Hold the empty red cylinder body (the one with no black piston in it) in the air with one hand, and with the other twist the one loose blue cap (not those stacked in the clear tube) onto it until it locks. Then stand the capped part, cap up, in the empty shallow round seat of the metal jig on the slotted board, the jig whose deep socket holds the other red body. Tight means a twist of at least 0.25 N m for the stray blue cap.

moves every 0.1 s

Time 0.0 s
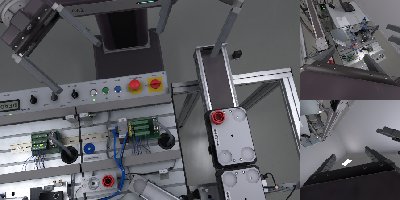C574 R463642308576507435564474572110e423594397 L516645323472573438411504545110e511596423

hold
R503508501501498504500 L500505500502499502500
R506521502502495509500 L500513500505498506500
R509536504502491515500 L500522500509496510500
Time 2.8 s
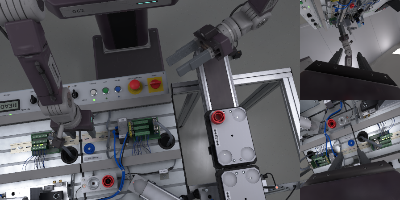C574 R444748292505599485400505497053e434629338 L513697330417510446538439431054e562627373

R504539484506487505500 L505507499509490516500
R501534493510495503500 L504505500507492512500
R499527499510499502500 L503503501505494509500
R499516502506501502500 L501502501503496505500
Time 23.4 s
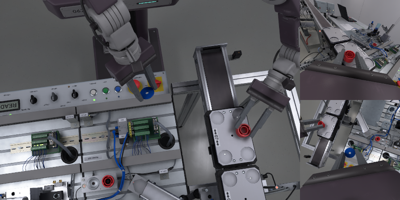C574 R496700313527591468424500435039e443601375 L568733292452542423415500553039e571653368

hold
hold
L498499501500500499513
hold
hold
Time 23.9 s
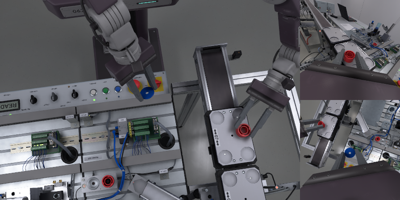C574 R496700313527591468424500435039e443601375 L568733292452543423415500553041e571652368

hold
hold
hold
L499499500497500502500
L499500500492500505500
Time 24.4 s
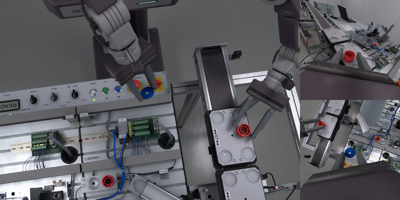C574 R496700313527591468424500435039e443601375 L568733292451539422415500553052e571653368

L499501500488500508500
L499501501485500509500
L500501501484499509500
L499501501485499509500
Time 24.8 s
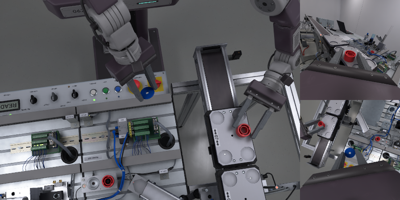C574 R496700313527591468424500435039e443601375 L568734292448516416415500553052e574668370

L499500501488500508500
L499500502490500507500
L499500502493500504500
L499499502496500502500
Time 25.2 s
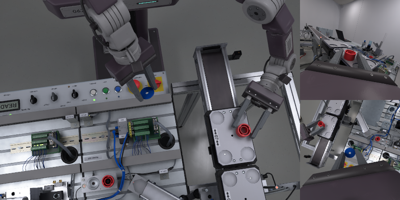C574 R496700313527591468424500435039e443601375 L568734292447502415415500553052e573681371

hold
hold
L498499500
hold
L499501501
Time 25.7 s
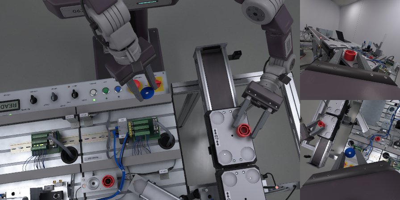C574 R496700313527591468424500435039e443601375 L568734292447501415415500553052e573682372

L499502501
L499502501
L499502501
L499502501
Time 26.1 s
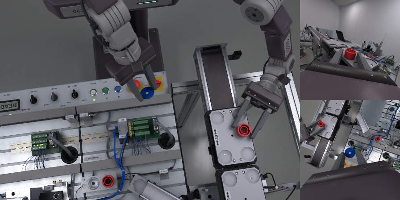C574 R496700313527591468424500435039e443601375 L568735292447500415415500553052e573684372

L499499501
hold
hold
hold
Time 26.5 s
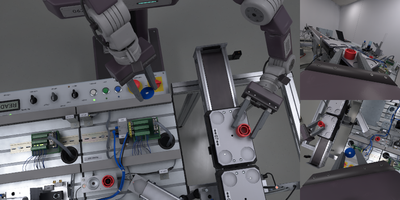C574 R496700313527591468424500435039e443602374 L568735292447501415415500553052e573684372

hold
hold
L499499501500500500460
L499499501500500500460
L499499501500500499460
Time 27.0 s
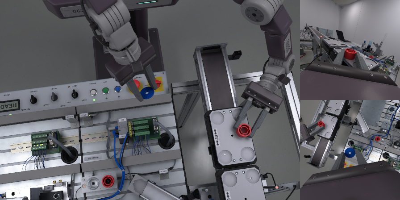C574 R496700313527591468424500435039e443601375 L568735292447501415415500553039e573684372

hold
hold
hold
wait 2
L498490501
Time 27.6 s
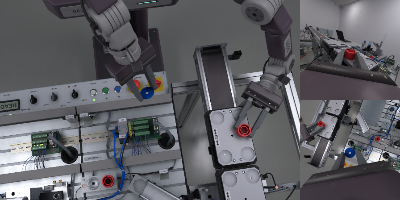C574 R496700313527591468424500435039e443601375 L568735292447501415415500553039e573683372

L498481501500500500500
L499471501
L499465501
L498464501
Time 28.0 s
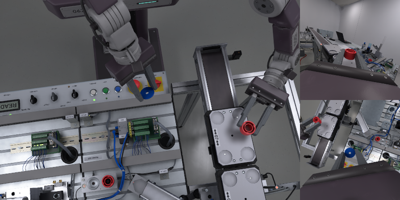C574 R496700313527591468424500435039e443601375 L568723292448501415415500552039e574671371

L498469501
L498476501
L499482501
L499490501
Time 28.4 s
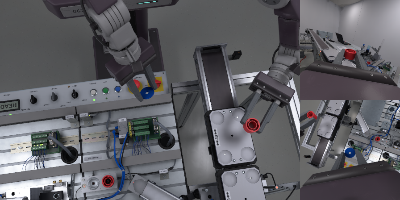C574 R496700313527591468424500435039e443601375 L568714292447501415415500553039e574661371

hold
hold
R499499501499498500500 L486498506498502498500
R499499501499496501500 L471497512496504496500
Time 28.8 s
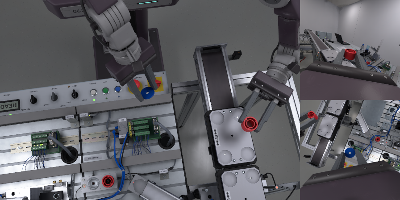C574 R496700313527591468425499434039e443601375 L565714293446501416416503554039e574660371

R498499501498493503500 L456496518494506493500
R498499501497490504500 L446495523492508491500
R498499501496487504500 L439495526491510490500
R499499501495485505500 L436496527491511490500
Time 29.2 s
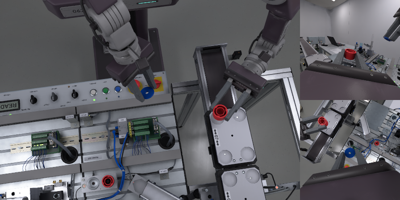C574 R496700313527591468435493424039e443601375 L546713301439500421422517560039e571653368

R499499501495484506500 L435496528491511490500
R499500501495483506500 L435496528491511490500
R499500500495483506500 L434494525491511490500
R498499500495483506500 L434493520492510491500
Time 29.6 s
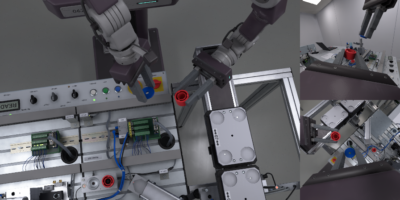C574 R496700313527591468456482412039e443602374 L519711311429500430434535567039e564648362

R498499501495485505500 L443490508495507494500
R499499501496488504500 L453488497497505497500
R499499501498492503500 L465489491
R499499501499495502500 L476491491
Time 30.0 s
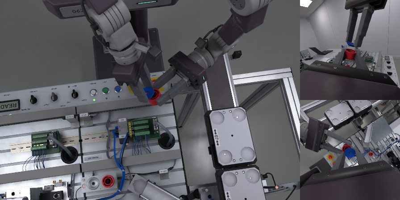C574 R495700313527591468475475407039e443602374 L498707310424501435442543569039e552643354

L488494495
L496497499
hold
hold
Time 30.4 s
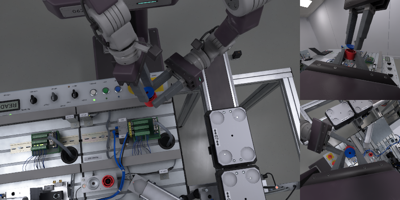C574 R496700313527591468476474406039e443602374 L497706309424501435442543569039e549642353

hold
R500501500499500499500
R500503500
R500503500
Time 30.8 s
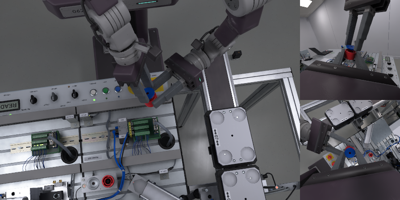C574 R496700312527591468476474407039e443602374 L497706309424501435442543569039e549642353

R500502500
R500502500
R500501500
hold
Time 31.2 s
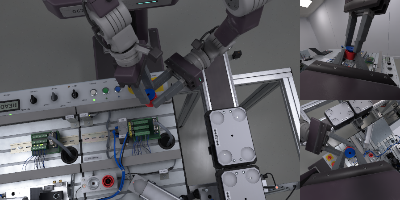C574 R496702312527591468476474407039e444602373 L497706309424501435442543569039e549642353

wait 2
R499500501
R499501501
R500502501501502499500
R500502501501505498500
